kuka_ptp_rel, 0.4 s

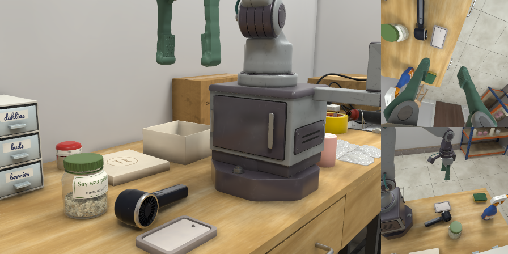R joints -13 13 116 1 51 11, 340 79 289, 1 1 -100, -3 100 1, 62. Camera 749 442 304, -74 -64 -21, -66 75 0

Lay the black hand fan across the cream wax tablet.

PTP_REL {A1 10.75, A2 -1.16, A3 16.25, A4 -0.08, A5 -14.92, A6 -13.26}
